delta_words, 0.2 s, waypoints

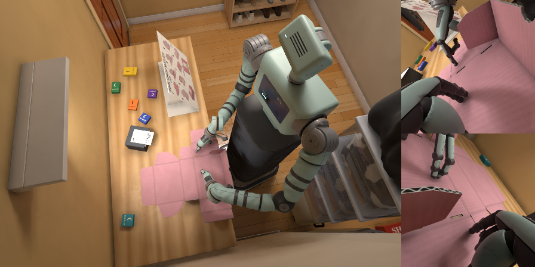R -14 1288 441, -1 100 -1, -84 -1 -55, 57, tips 14 -9 102, 13 85 105, 5 36 63. L 12 1287 256, -2 100 2, 46 3 -89, 81, tips 13 9 103, 18 -89 104, 3 -89 106. Base. Camera 1300, -2 93 38, 100 2 0

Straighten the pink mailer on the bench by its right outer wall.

R up 24 away 5 tipnear 2 ccw 10 tipleft 3 close 24t500518489i500486489m500500501 L down 14 away 1 tipnear 1 tipright 1t501496501i500500500m499497500 B500500500
